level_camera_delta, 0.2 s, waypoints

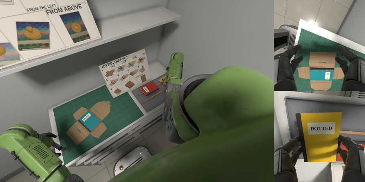R 285 728 610, 0 100 0, -78 0 -63, 99, tips 18 -58 148, 18 58 148, -18 58 147, -18 -58 148. L -479 694 83, 0 100 -1, -80 0 59, 96, tips 18 56 147, 18 -56 147, -18 -56 147, -18 56 147. Base. Camera 1650, 0 82 57, 100 0 0

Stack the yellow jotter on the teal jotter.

R451492468499468500485t500516501i500474500m500474500r500526500 L499500499500500500499t500500500i500500500m500500500r500500500 B500500500
